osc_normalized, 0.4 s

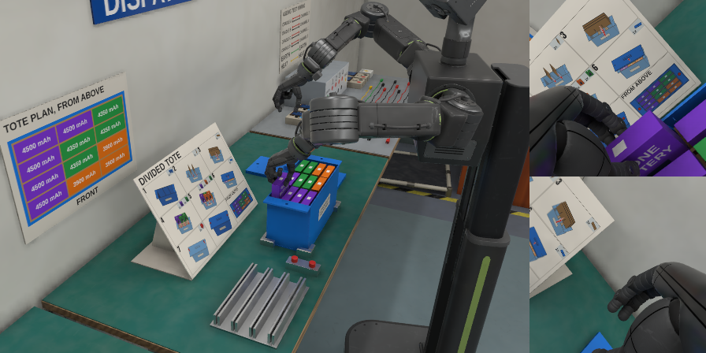R 484 -198 302, 0 0 -100, 100 0 0, 36, tips 13 14 105, 19 63 106, 5 64 105, -8 34 55, -18 32 50. L 468 73 185, 1 0 -100, -97 26 -1, 17, tips 13 -25 104, 20 -54 105, 5 -54 105, -8 -34 51, -17 -32 46. Base. Camera 333 1273 839, 13 -87 -47, -99 -16 2

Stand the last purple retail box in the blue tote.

[0.000, 0.000, 0.000, 0.000, 0.000, 0.000, 0.09, 0.000, 0.000, 0.000, 0.000, 0.000, 0.000, 0.000, 0.000, 0.000, 0.000, 0.000, 0.000, 0.000, 0.000, 0.000, -0.005, 0.004, -0.029, 0.000, 0.000, 0.000, 0.96, 0.000, 0.000, 0.000, 0.000, 0.000, 0.000, 0.000, 0.000, 0.000, 0.000, 0.000, 0.000, 0.000, 0.000, 0.000, 0.000, 0.000, 0.000]
